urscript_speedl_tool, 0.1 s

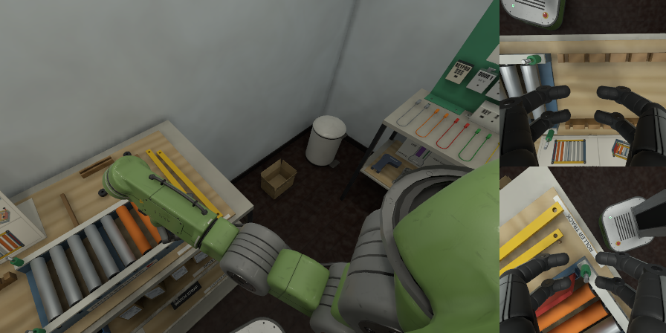R -194 664 305, 24 97 3, 14 0 -99, 32, tips 18 -24 131, 18 24 131, -18 24 130, -18 -24 130. L -604 618 18, 0 100 0, -78 0 -63, 32, tips 19 24 131, 18 -23 131, -18 -24 131, -18 24 130. Base. Head -26 52. Camera 1647, 0 79 62, 100 0 0

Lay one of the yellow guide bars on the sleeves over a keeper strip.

speedl(in_tool([-0.004, -0.169, 0.016, -0.20, -0.22, 0.93]), a=5) # right
rq_move(191) # right
set_thumb([0.000, 0.000, 0.000]) # right
set_index([0.000, 0.000, 0.000]) # right
set_middle([0.000, 0.000, 0.000]) # right
set_ring([0.000, 0.000, 0.000]) # right
speedl(in_tool([0.000, 0.000, 0.000, 0.00, 0.00, 0.00]), a=5) # left
rq_move(189) # left
set_thumb([0.000, 0.000, 0.000]) # left
set_index([0.000, 0.000, 0.000]) # left
set_middle([0.000, 0.000, 0.000]) # left
set_ring([0.000, 0.000, 0.000]) # left
set_base([0.000, 0.000, 0.00])
set_head([0.00, 0.00])
